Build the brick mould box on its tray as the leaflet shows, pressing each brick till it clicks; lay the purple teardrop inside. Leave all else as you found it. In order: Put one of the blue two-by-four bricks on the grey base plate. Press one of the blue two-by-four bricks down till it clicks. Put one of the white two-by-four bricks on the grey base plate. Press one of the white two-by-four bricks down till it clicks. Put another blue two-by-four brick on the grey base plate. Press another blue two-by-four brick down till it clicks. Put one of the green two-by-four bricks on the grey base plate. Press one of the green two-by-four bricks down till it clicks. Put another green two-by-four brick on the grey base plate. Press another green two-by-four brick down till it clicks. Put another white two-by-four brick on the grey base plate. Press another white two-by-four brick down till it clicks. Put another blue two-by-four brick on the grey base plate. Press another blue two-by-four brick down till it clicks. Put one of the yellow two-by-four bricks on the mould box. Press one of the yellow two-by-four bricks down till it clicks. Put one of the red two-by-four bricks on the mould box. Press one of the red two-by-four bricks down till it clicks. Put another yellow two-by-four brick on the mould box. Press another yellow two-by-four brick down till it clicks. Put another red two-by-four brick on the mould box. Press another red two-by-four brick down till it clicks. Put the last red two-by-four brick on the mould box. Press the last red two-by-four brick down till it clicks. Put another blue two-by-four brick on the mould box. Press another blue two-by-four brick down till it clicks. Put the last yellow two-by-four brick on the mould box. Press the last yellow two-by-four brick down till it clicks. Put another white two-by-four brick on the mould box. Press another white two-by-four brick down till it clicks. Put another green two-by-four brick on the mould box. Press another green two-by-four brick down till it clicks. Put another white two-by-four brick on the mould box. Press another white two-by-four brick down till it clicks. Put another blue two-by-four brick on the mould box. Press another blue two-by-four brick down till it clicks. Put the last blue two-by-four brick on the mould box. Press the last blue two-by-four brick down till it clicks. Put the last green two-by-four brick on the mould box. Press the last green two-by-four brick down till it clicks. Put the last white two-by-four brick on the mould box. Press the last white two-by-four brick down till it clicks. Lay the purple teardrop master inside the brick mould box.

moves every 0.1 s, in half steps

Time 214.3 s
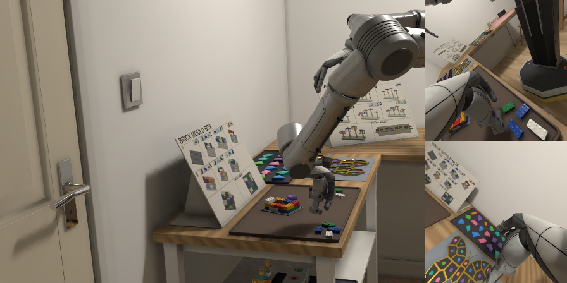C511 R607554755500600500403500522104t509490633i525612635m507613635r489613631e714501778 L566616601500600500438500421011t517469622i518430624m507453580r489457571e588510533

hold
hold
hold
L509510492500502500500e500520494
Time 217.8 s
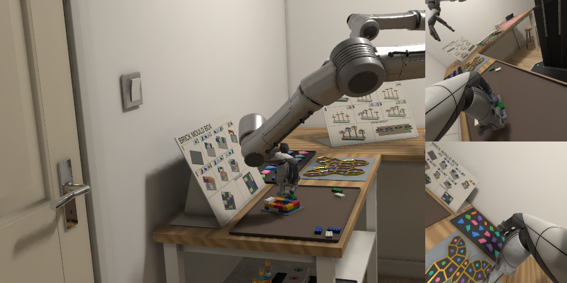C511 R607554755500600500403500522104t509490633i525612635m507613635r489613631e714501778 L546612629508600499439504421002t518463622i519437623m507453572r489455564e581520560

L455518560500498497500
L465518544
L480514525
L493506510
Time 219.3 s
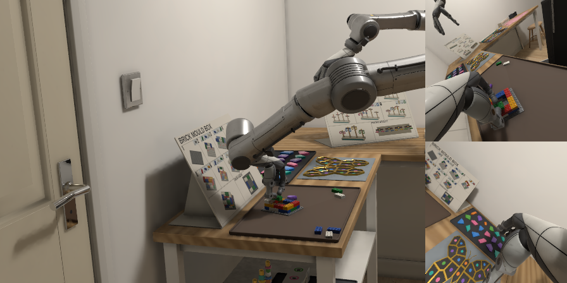C511 R607554755500600500403500522104t509490633i525612635m507613635r489613631e714501778 L539615637508600499439504421002t518463622i519437623m507453572r489455564e581532575

L507502502486500508500
L506506503486500508500
L504510504488500508500
L500510503
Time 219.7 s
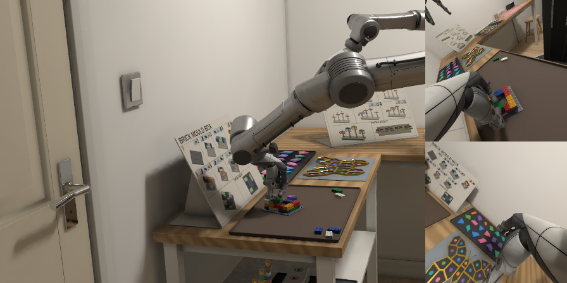C511 R607554755500600500403500522104t509490633i525612635m507613635r489613631e714501778 L540617638503599490439493421002t518463622i519437623m507453572r489455564e580529577

L497506503
L497506500
L500508500
L500504497
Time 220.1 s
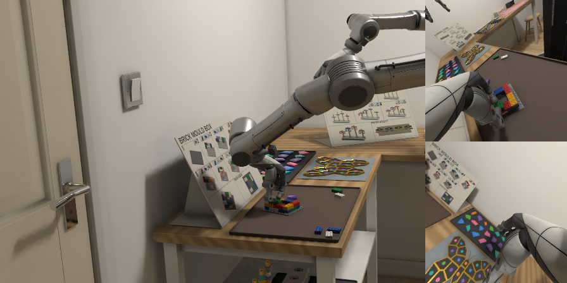C511 R607554755500600500403500522104t509490633i525612635m507613635r489613631e714501778 L539619639502599490440493421002t517463622i519437623m507453572r489455564e581531579

L499502496
L496500493504500499500
L496500490507500496500
L496500490
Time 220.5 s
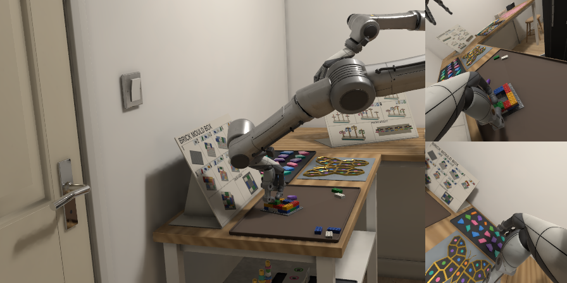C511 R607554755500600500403500522104t509490633i525612635m507613635r489613631e714501778 L538619638504600493439497421002t518462622i519436623m507453572r489455564e581533579

L500500494503500497500
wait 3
Lt500497499i500502500m500499500
L503498497t500499500i500501500m500499500
Lt500501500i500499500m500501500
L503496497m500501500
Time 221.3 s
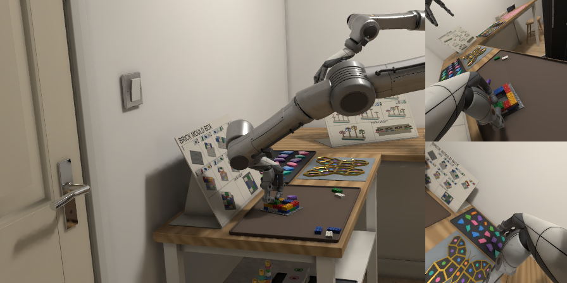C511 R607554755500600500403500522104t509490633i525612635m507613635r489613631e714501778 L538619638505600493439498421002t517463622i519436623m507453572r489455564e581534579

L500490500508506506500t500502500i500498500
L500484503514512509500
L500486503513510507500t500502500i500498500m500500504r500501503
Lt500502500m500500506r500501505
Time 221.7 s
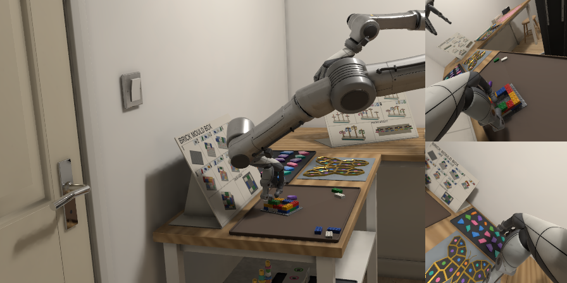C511 R607554755500600500403500522104t509490633i525612635m507613635r489613631e714501778 L537617639500600500435500424005t517465622i519434623m507454574r489456565e581532576

Lm500500506r500501506
Lm500499504
Lt500499500i499501500m500499503r500500503
Lt501495500i500504500
